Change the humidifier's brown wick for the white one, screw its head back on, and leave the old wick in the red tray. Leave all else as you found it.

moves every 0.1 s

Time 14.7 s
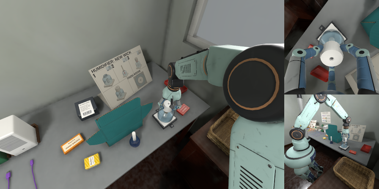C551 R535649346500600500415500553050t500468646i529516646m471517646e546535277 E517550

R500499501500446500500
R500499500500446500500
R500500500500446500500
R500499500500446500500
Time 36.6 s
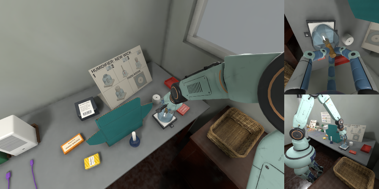C551 R534648346496593537489463592016t500485647i514508648m486508648e548526265 E517550

Rt500508496i490494494m510494494
Rt500509495i489493493m512494493
R500498500t500508496i489494494m511494494
R500489500
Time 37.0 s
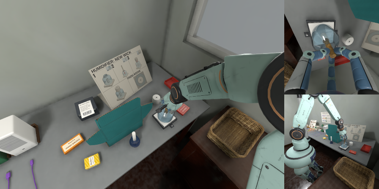C551 R534648346496593537489463592014t500486646i514508646m487507646e548526265 E517550

R500478500
R500469500
R500465500
R500464501
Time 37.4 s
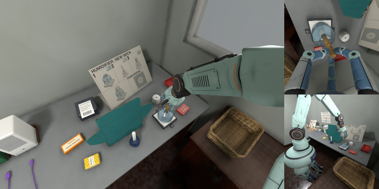C551 R534636346496593537489462592014t500486646i514508646m487507646e549522257 E517550

R500464501
R500468501
R501475502500502502500
R504487509500509505500
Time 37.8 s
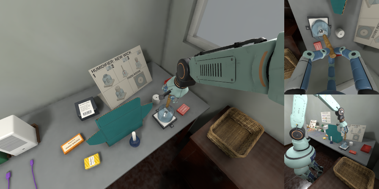C551 R534622346495593537490462592014t500486646i514508646m487507646e550519250 E517550

R509498517500517509500
R513506527499525514500
R517510533499532517500
R519513535499535519500
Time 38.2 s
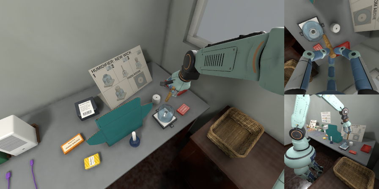C551 R539624357491592538530466589014t500486646i514508646m487507646e551522258 E517550

R519515536499536520500
R519516536498536520500
R520517537497536521500
R520518537497535521500
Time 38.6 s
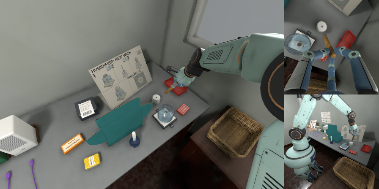C551 R547630373484590540579487559013t500486646i514508646m487507646e555531272 E517550

R519518536496535521500
R519518536495535521500
R519518536495535522500
R519519537494535522500
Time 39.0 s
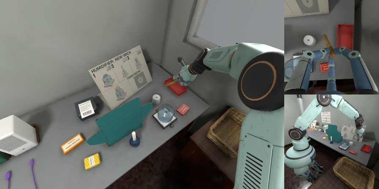C551 R555638389478588543597520511013t500486646i514508646m487507646e561544285 E517550

R519519537493535522500
R519520537493534522500
R518519536492533522500
R518518533492531521500
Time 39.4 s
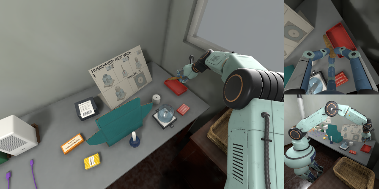C551 R563646405471585544578548459013t500486646i514508646m487507646e567563297 E517550

R515516529493527519500
R511512522495520514500
R507508514497513509500
R503504507499506504500
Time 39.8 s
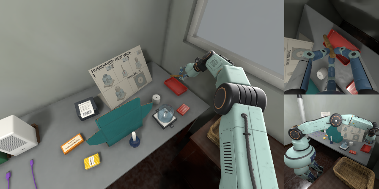C551 R568652415467582546549557434013t500486646i514508646m487507646e571581303 E517550

R501501502500502501500
hold
R500500500
hold
hold
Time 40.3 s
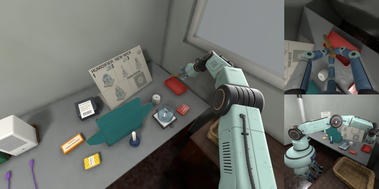C551 R568652416467582547547557433013t500486646i514508646m487507646e571582303 E517550

hold
R496510497
R493520494500499500500
R494525494
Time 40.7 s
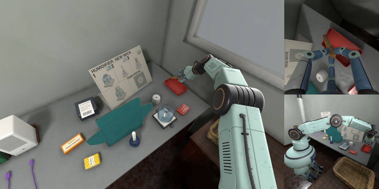C551 R567657414467582546548557433013t500486646i514508646m487507646e570582303 E517550

R497524496
R500521496
R502516495
R503513495
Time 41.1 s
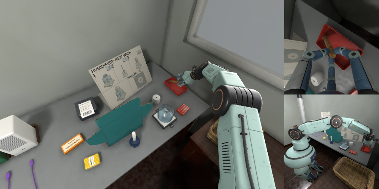C551 R567666412467582546548557433013t500486646i514508646m487507646e571583304 E517550

R503512495
R503513495
R503513495
R503514496
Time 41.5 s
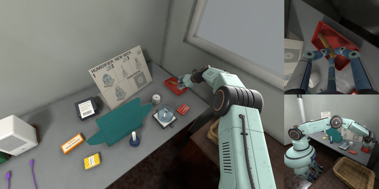C551 R568670410467582547548557434014t500487645i514509647m486508647e572584304 E517550

R503514497t500506498i489492494m512494494
R502514498
R501513498t500505498i488492493m513493492
R501508499
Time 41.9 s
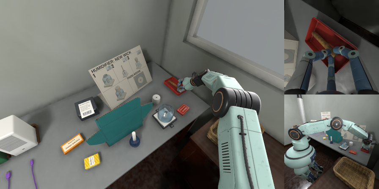C551 R569676409467582547548557433010t500490644i514505646m487506646e572586304 E517550

Rt500501499i486498493m513496493
Rt500502499i490499495m509497496
hold
Ri490498496
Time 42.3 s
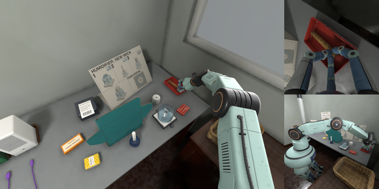C551 R569677409467582546548557433006t500493643i513503645m488504645e572587304 E517550

R500499500t500497501i494501498m505500498
Rt500489503i502505500m498504500
R500499500t500485503i507508501m493507501
Rt500488502i507508501m492507501
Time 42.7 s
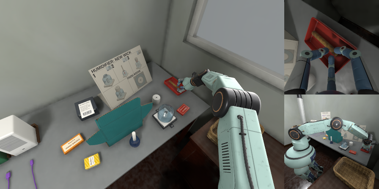C551 R569676409467582546548557433022t500480646i517509646m484509646e572587304 E517550

hold
Ri502502501m497502501
hold
hold
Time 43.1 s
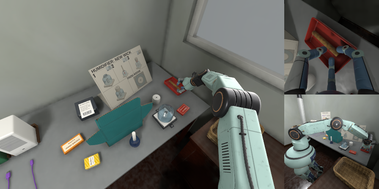C551 R569676409467582546548557433031t500477646i520512647m479512647e572587304 E517550

hold
R500488500t500496501i503501500m497502500
R500474500
R499459498501499500500t500497500
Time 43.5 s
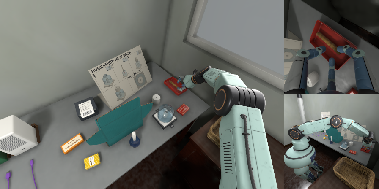C551 R569669409467582547548557433037t500473647i523513647m477513647e572583303 E517550

R497449497501498499500i501501500
R495442495501496497500
R493440492501494496500
R490438488502492495500
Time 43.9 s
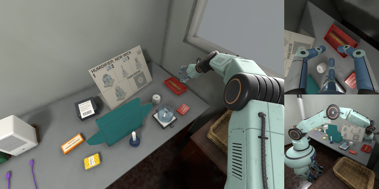C551 R567644406467582547555557439038t500473646i523514647m476514647e570566297 E517550

R487440484503489494500
R484441480504486492500
R481444477504483490500
R478448473505481488500
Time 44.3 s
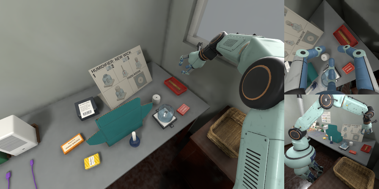C551 R560618397469583545574552457038t500473646i523514647m476514647e565547287 E517550

R474451469506478486500
R471455465507475485500
R469459462507472484500
R467464459507470483500
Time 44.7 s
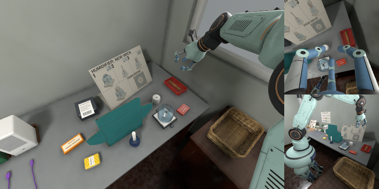C551 R547599381471585544594535494038t500473646i523514647m476514647e558531271 E517550

R464470456507468482500
R462476454507466481500
R461481452508465481500
R461488452507464481500
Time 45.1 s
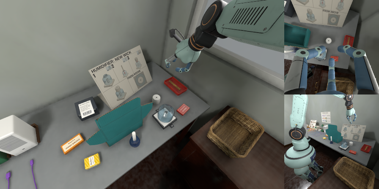C551 R532590360475587542590505544038t500473646i523514647m476514647e553519251 E517550

R460494451507463480500
R459500451507462481500
R460506450506462482500
R461513451505463482500
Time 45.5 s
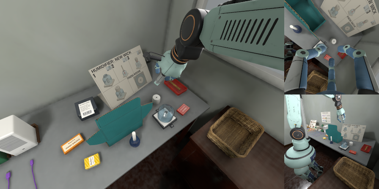C551 R515591338478590539550476583038t500473646i523514647m476514647e551514234 E517550

R462519453505464482500
R463526456505465484500
R466533458504467485500
R469540461503470487500
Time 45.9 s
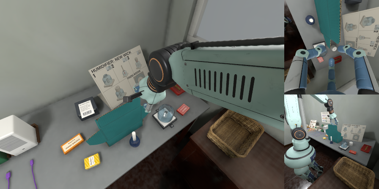C551 R500603319482591536497463593038t500473646i523514647m476514647e553512227 E517550

R473546466502473489500
R477552472502477491500
R482555478502482493500
R488555484501488495500
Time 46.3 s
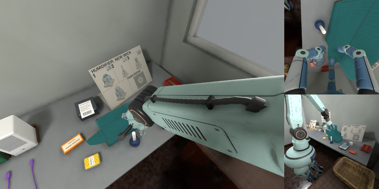C551 R491626307483593534463462585038t500473646i523514647m476514647e548514233 E517550

R492552490501492497500
R496540494500496499500
R498527497
R500513499500500500500
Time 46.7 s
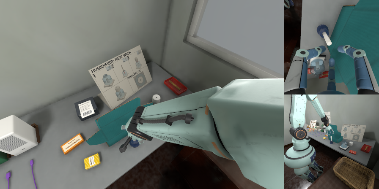C551 R489641305483593533458463583038t500473646i523514647m476514647e539517243 E517550

hold
hold
hold
hold
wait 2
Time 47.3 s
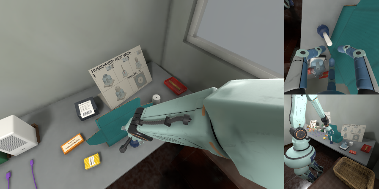C551 R489642305483593533458463583038t500473646i523514647m476514647e539517244 E517550

R497509501t500502500i497498499m503498499
R495518502t500505498i493496497m507496497
R495521503t500501499i498499499m502499499
R497520502t500503499i496497499m504498499
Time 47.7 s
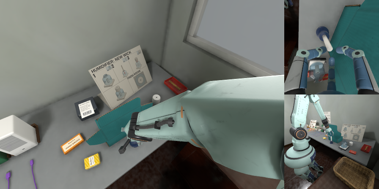C551 R488648306484593533458463583029t500476645i519511645m481511645e535519248 E517550

R499517501t500499501i501500501m499501501
R500513500t500503500i497498499m503498499
R500508499t500500501i502501501m498501501
Rt500501500i498499500m502499500
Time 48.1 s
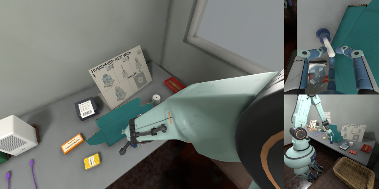C551 R487654306483593533458463583028t500477646i518510646m481511645e531522253 E517550

R500500500t500499501i502501501m498501501
Ri502501501
Rt500504501i497499501m502499501
Rt500505500i497498501
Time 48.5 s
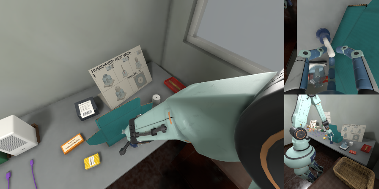C551 R487654306483593533458463583026t500479647i518510647m481511646e531522253 E517550

Rt500506500i496498500
Rt500506500i495497500m504497500
Rt500505500i495497500m504497500
Rt500506500i495497500m504497500
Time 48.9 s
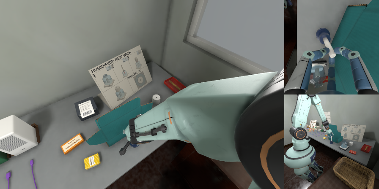C551 R487654306483593533458463583016t500485647i514508648m485509647e531522253 E517550

Rt500502499i497498499m502499499
Rt500505497i493496496m507496496
Rt500508496i489493493m511494494
Rt500509496i489493493m512494494
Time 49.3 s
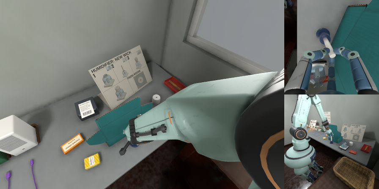C551 R487654306483593533458463583014t500486647i513507647m485508646e531522253 E517550

R500498500i489494494m511494494
R500489500t500508496
R500478500
R501469500
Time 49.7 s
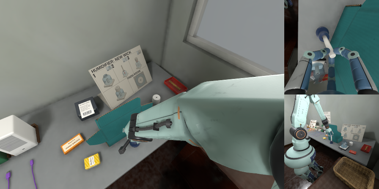C551 R487647306483593533458463583013t500486646i512507647m486508646e534520249 E517550

R502464502
R510462509500502500500
R521462518500505500500
R532468527499507500500
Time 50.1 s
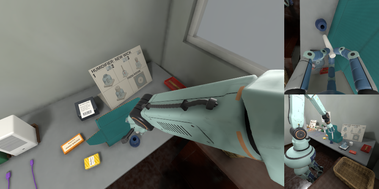C551 R494631312485593534462462585013t500486646i513507647m486508646e543515240 E517550

R540475533499508500500
R543482537500509499500
R545486538500510499500
R546490539500510499500
